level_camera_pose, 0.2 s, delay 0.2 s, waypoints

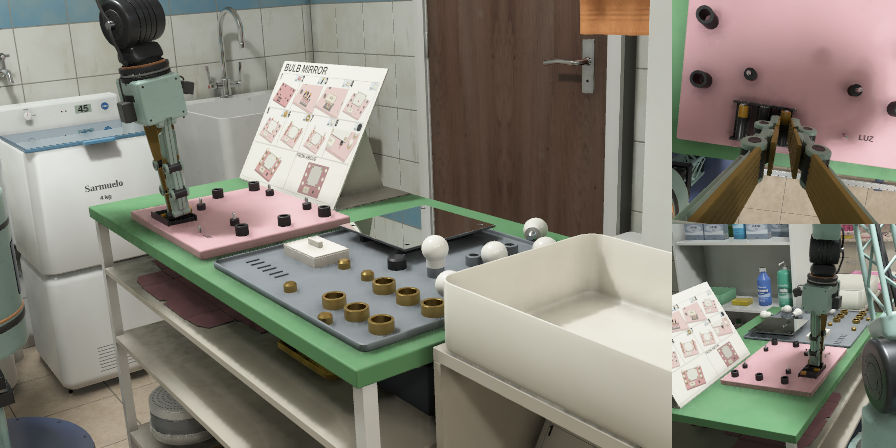R -324 370 1520, 10 99 7, 54 0 -84, 13. Base. Camera 430, -2 27 96, 100 7 0
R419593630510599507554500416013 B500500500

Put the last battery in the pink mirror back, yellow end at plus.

R419594630502600501554500416008
